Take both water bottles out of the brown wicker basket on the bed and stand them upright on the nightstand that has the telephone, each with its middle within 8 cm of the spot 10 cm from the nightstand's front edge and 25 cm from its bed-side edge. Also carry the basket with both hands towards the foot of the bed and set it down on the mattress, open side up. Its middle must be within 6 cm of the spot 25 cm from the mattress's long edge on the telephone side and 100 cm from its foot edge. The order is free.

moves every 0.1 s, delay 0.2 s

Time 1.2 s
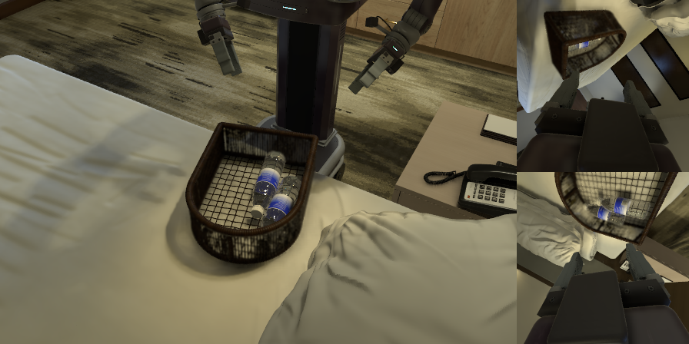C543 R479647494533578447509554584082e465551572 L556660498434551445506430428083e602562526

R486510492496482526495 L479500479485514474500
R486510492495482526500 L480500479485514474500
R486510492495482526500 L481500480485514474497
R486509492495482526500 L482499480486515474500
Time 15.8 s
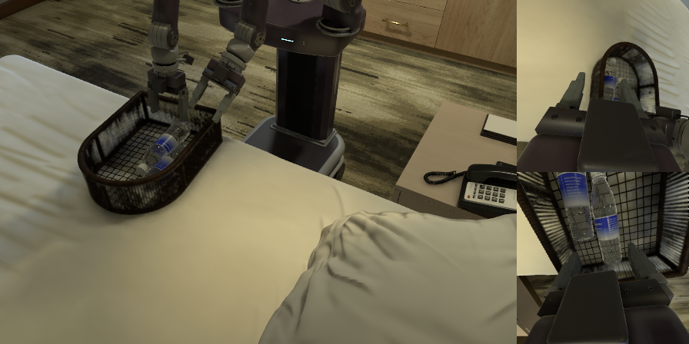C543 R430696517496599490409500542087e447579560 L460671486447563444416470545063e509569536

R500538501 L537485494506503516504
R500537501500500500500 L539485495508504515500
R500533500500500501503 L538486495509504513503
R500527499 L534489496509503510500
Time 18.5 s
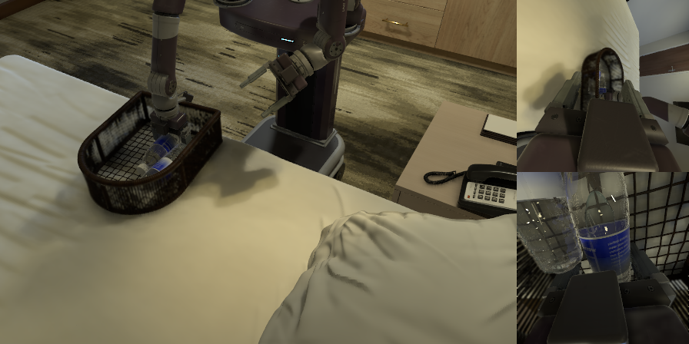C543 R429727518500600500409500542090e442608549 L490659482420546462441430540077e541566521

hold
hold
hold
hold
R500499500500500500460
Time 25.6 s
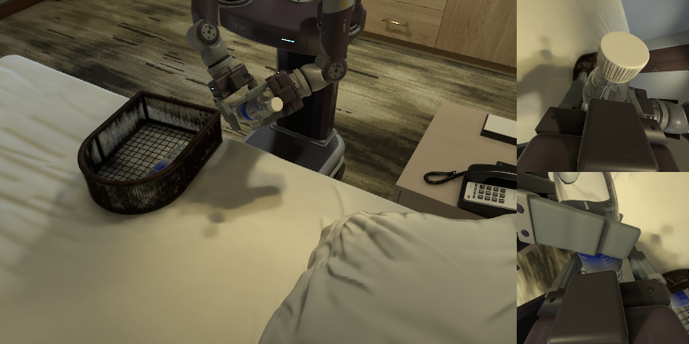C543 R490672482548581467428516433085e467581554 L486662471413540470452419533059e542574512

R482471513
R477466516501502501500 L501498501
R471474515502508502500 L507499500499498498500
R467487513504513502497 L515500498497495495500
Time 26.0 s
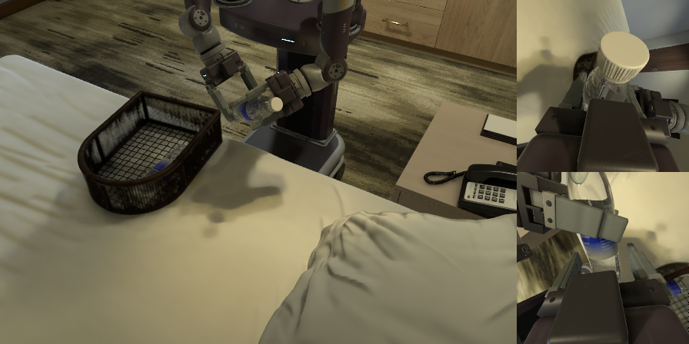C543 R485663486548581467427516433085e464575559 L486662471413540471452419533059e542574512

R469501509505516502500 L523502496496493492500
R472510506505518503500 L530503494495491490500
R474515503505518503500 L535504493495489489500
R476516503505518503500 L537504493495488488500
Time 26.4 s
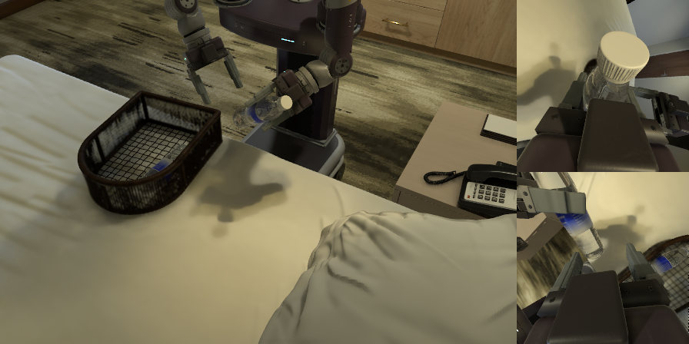C543 R472660489538584463415516450082e461569565 L494663470419546462442425533059e544571514

R476517503505518503500 L538503492494488487500
R475516504505518503496 L538503493494488487500
R475516504505518504500 L538503494494488488500
R476516504505518504500 L538503495495487488500
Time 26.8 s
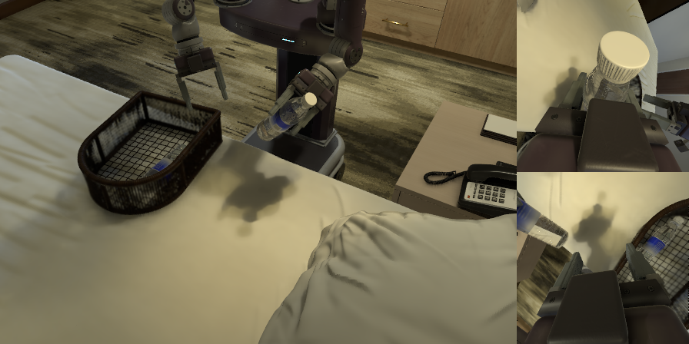C543 R462667490525589461404516475082e459570564 L510666466437555445425441528059e548567518

R477516503504518503500 L539503495495487488500
R476516504504518503500 L539503497495486489500
R476516504505518503500 L540503498496485489500
R476516504505518503496 L540503499497485490500
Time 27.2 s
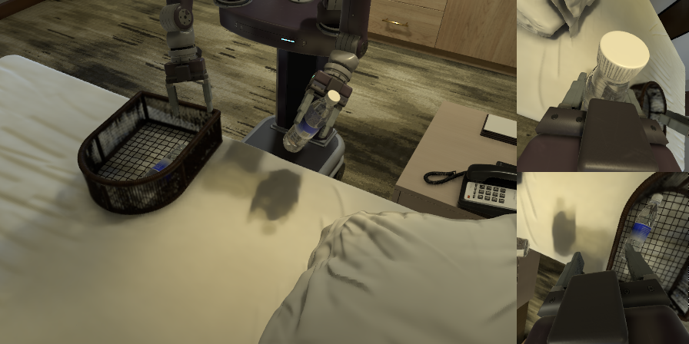C543 R451674491510592462401512502078e458573562 L527668464458559431411457517059e551566520

R476516505505518503500 L540503500497485490500
R476515505504518504495e497508495 L540503501497484491500e502505502
R477515505504517504500 L540503502497483491500
R479514505504516503500 L538502504497483492500
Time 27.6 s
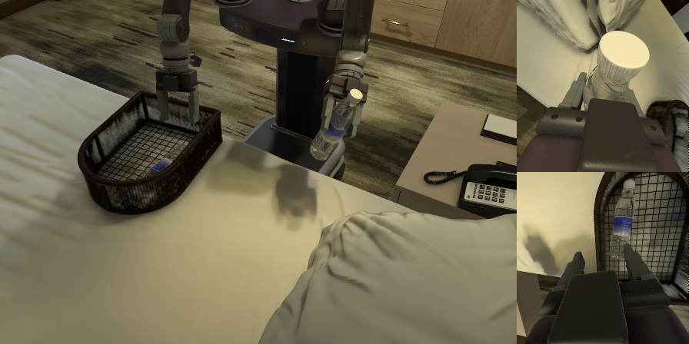C543 R441681492497595468405507529073e456577559 L544670464483560422404473499059e553566520

R482511504504513502500 L538502505498483493500
R487507503503509502500 L538503506498482493500
R493504502501505502500 L538502507498482493500
L538502508499482494500
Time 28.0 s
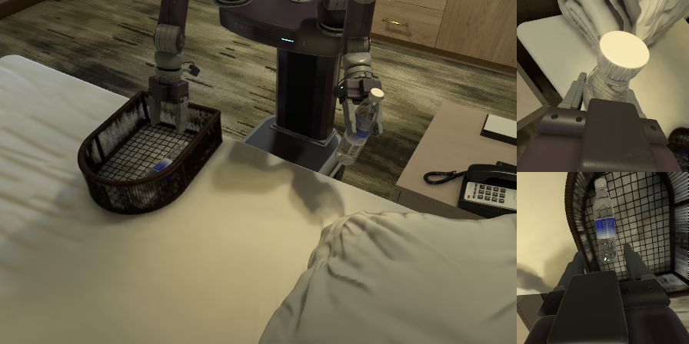C543 R433687493488596476413501548073e454582556 L561672465510558419404483477059e555569520

R500499502 L539502509499482494500
L539503511498482494500
L540503513498482495500
L541503515499482495500
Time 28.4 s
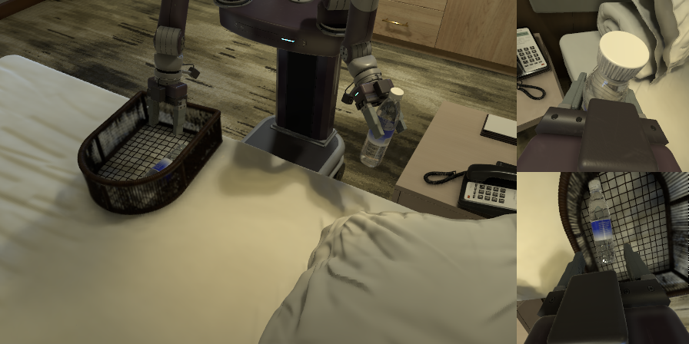C543 R432688493486596476414500551073e454583555 L577674468536554424412492453059e556573517

L542503518499482495500
L544503520499481495500
L546505524499481496500
L547505527499481497500
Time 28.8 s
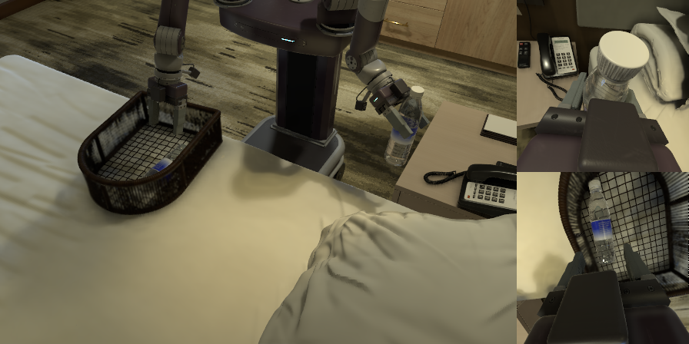C543 R432688493486596476414500551073e454583555 L595676475558549435426497432059e560578513

L548505530500482497500
L548504532500483498500
L547505535500484499500
L545505535499485500500
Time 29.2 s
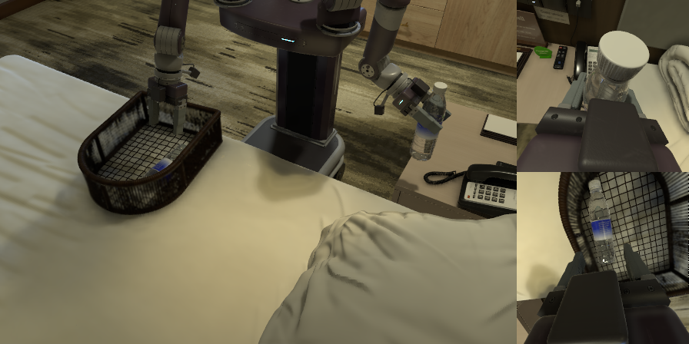C543 R432688493486596476414500551073e454583555 L615679487575546453447500415059e570583512

L545505536500485500500
L544505536500485500500
L544504536500485500500
L544504537500486500500
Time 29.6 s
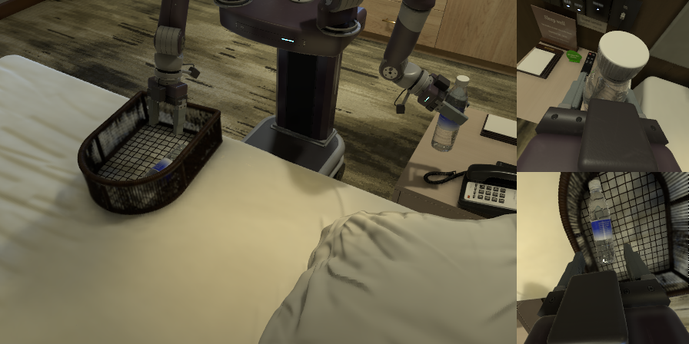C543 R432688493486596476414500551073e454583555 L635683502584545470466500406059e585587516

L544504537499486500500
L544506536499486500500
L540509533500487500500
L534512529500488500500
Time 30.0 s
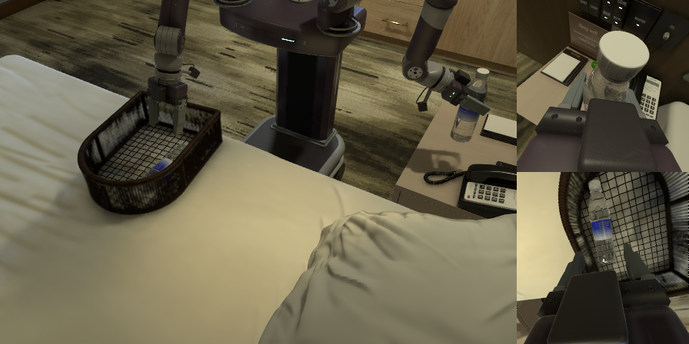C543 R432688493486596476414500551073e453584555 L653686517588545488486500401059e599589524

L522517519500492500500
L509522510
L502520504500499500500
L500514501
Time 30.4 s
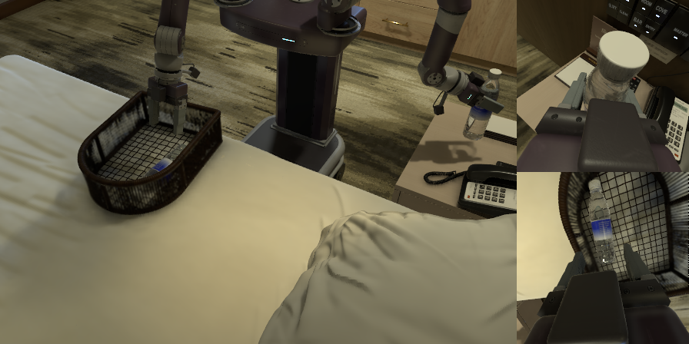C543 R432687493485596476414500551073e453584555 L666693527589545500500500400059e609596530

L499507500
hold
L499498501
hold
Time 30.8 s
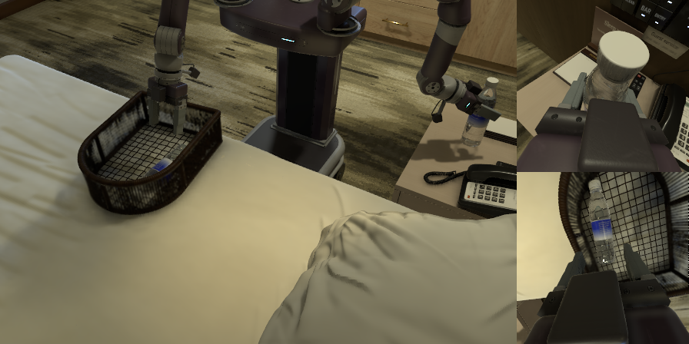C543 R432688493485596476414500551073e453584555 L666699528589545501501500400059e611603529

hold
hold
hold
L499497501
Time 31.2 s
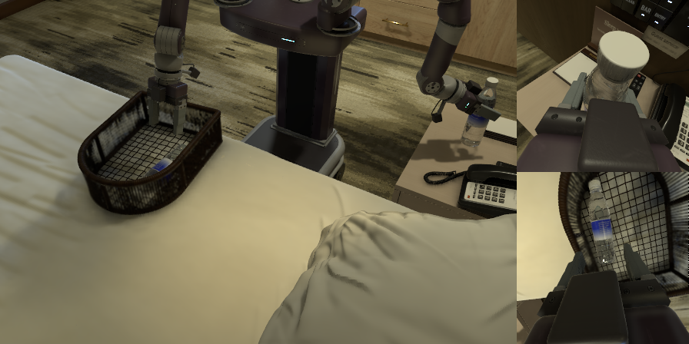C543 R432688493485596476414500551073e453584555 L666699528589545501501500400059e611603529

hold
hold
hold
L500499501
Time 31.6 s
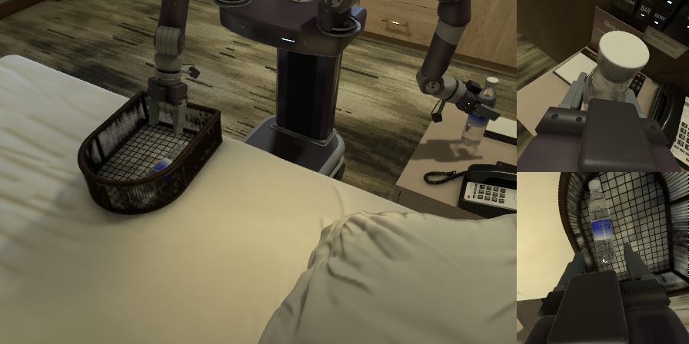C543 R432688493485596476414500551073e453584555 L666699528589545501501500400059e611603529

L499502501
L499503501
L499504501
L500503501
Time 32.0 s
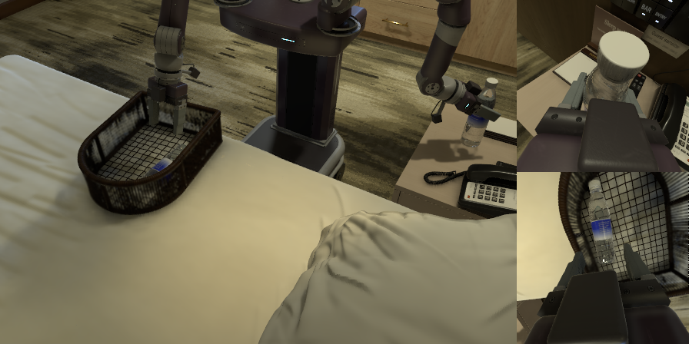C543 R432688493485596476414500551073e453584555 L666700528589545501501500400059e611604529

L499504501
L499504501
L499504501
L500499501
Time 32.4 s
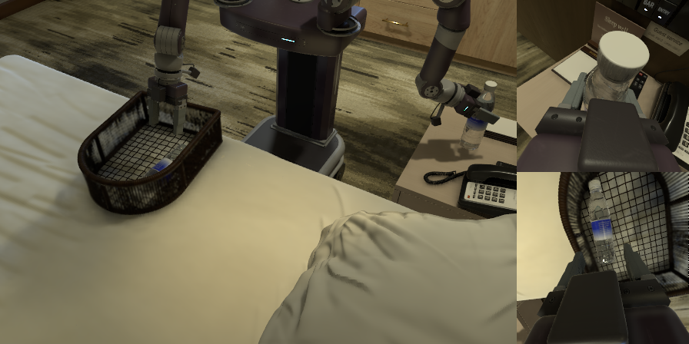C543 R432688493485596476414500551073e453584555 L666702528589545501501500400059e612606528

hold
hold
hold
hold
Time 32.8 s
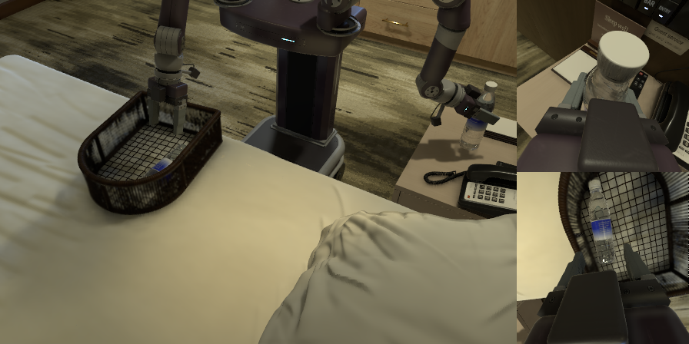C543 R432688493485596476414500551073e453584555 L666702528589546501501501400059e612606529

hold
L499499501500500500535
hold
hold
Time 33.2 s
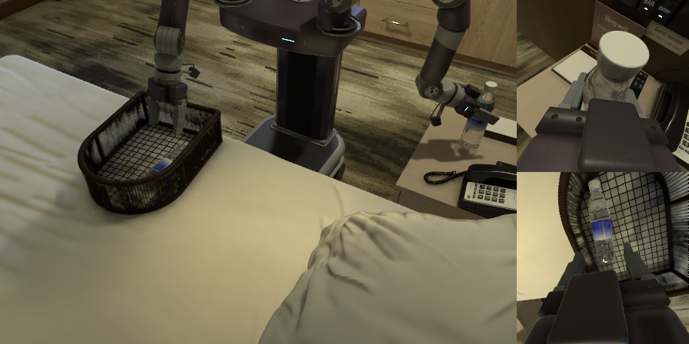C543 R432688493485596476414500551073e453584555 L666702528589545501501500400059e612607529

hold
hold
hold
hold
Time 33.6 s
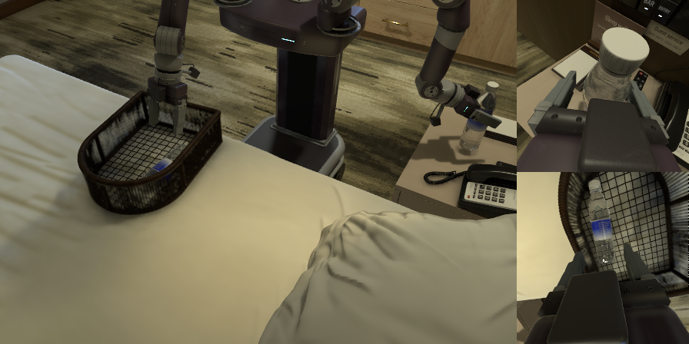C543 R432688493485596476414500551073e453584555 L666702528589545501501501400094e612607528

hold
hold
hold
R497505497500500499500 L492496501
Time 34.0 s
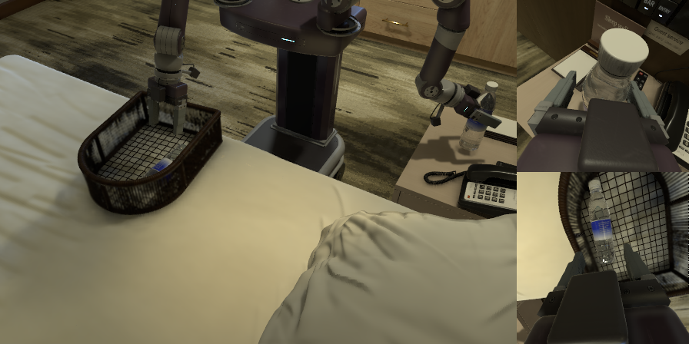C543 R432688493485596476414500551073e453584555 L666702528589545501501501400094e612607528

R493511492501501497505 L483491501
R489519486502501496500 L473486501
R487525484502501496500 L466482501
R490531487501501496500 L461480499499501500500
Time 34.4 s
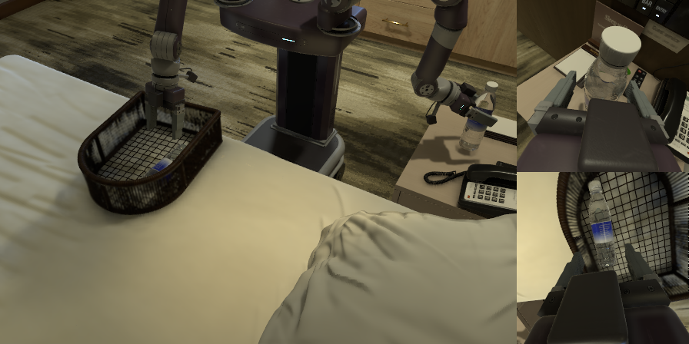C543 R430691490488597478414501552078e452587553 L661700528589545501501500400094e610605527

R493536492 L458479495499503499500
R496539496 L457481485500507500500
R499539499499500500503 L457482474500511500500
R500533500 L457483467500514500500
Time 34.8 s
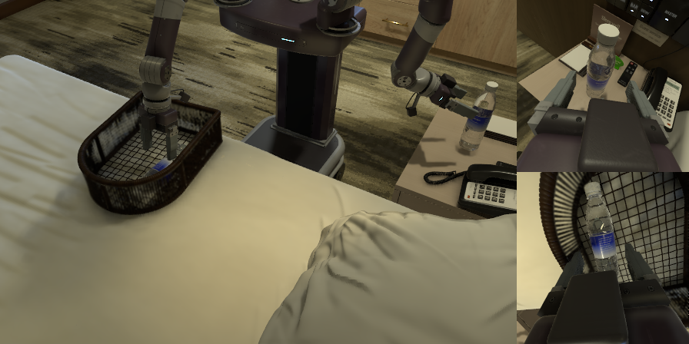C543 R427705485492598480415504553078e448602548 L644692525589545497497500400094e599598521

R500527501 L458483465500516499500
R500522501 L462485469500515500500
R500518501 L469488474500513500500
R500513501 L477491480500509500500
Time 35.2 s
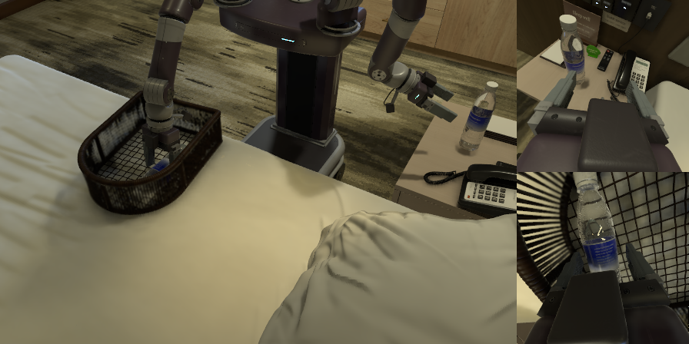C543 R426719485492598480415504553081e447615545 L626685511587545479476500403094e582591514

R500509501 L484493487499506500500
R500505501500500500500 L491496494
L497498498500502500500
hold
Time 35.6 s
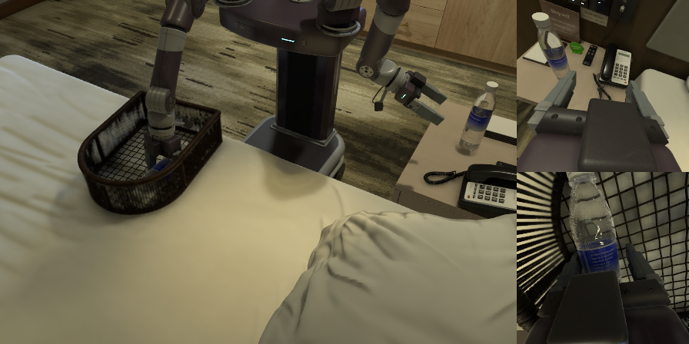C543 R426725485492598480415504553081e447621545 L617682503584545469465500406094e572587512

R500498501500500500460
R499498501500500500460
R499499500499500500460
R499500501500500500490
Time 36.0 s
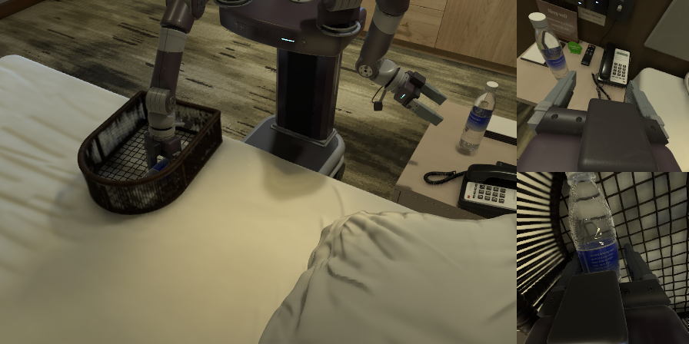C543 R427725485492598480415504553063e447621545 L617682503583545468464500407094e571587512

R500500501500500500490
R500500501500500500490
R500500501500500500490
hold
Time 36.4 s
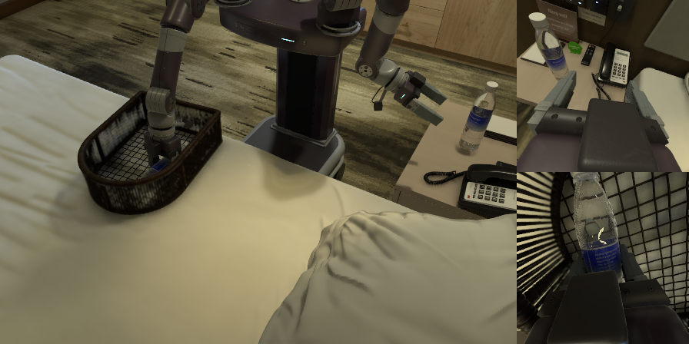C543 R426725485492598480415504553059e447621545 L617682503583545468464500407094e571587512

hold
hold
hold
R499494501 L493497496500502500500
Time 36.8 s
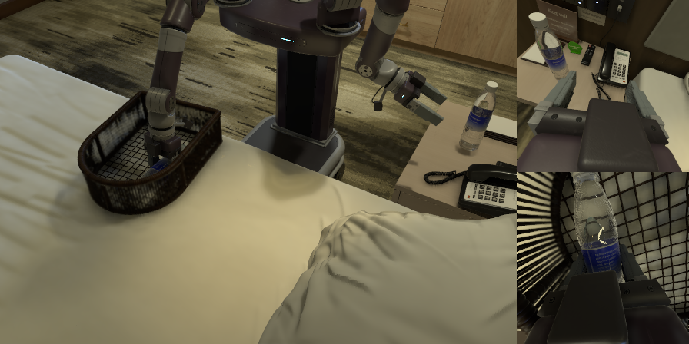C543 R426725485492598480415504553058e447621545 L617682503583545468464500407094e571587512

R498487502 L486494490500505500500
R497476501 L479491484500508500500
R498469502 L473489479499511501500
R498460502 L465488474499514501500
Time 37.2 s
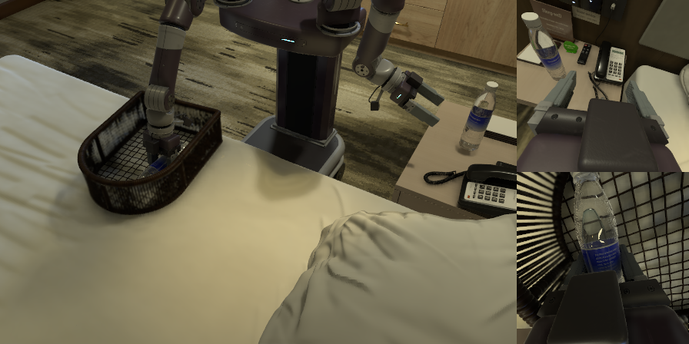C543 R426722485492598480415504553058e447619545 L613680499582545464460501409094e569586512

R498455502 L458486471500517502500
R498451501 L456486471501519503500
R499449502 L457487473501520504500
R504448501498497500500 L459489477500520504500
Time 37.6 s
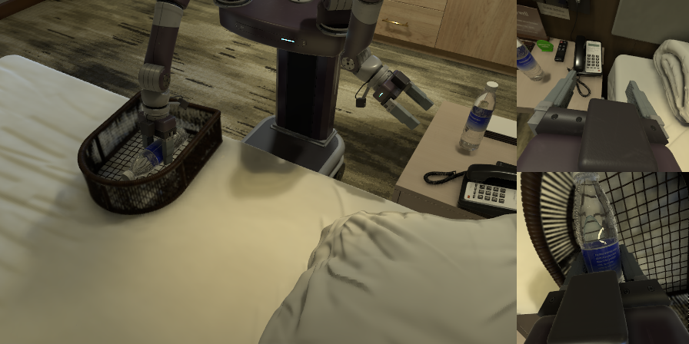C543 R425706486492598480415504553058e447606547 L598675487571547448441499419094e558580513

R510450500496493499500 L460490480500520505500
R519459498494489498500 L461491482501520506500
R527470497493485498500 L463491484501520506500
R531481497492484498500 L464492487501520506500
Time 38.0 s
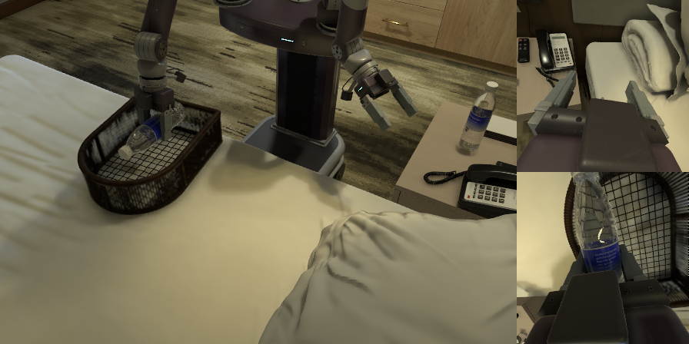C543 R428686486495597476412507546058e449591552 L581671477551551431421496439094e551573519

R531487497491484498500 L464493489501520506500
R532491497491483497500 L465494491501519507500
R532491497492483497500 L465494492502519508500
R531492498492483497500 L466493494502519508500
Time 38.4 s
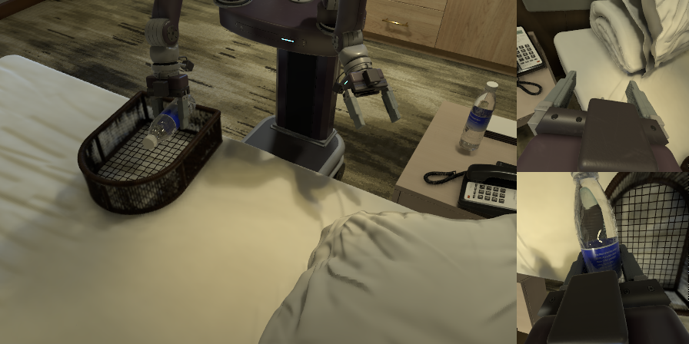C543 R441680484504593464404514523058e453582556 L566668471525556421408489463094e551567524

R532491497491483498500 L466493496502519508500
R532492498491483498500 L466493498503518509500
R532492499491484497500 L467493499503518510500
R532491499491484497500 L467494502503518511500
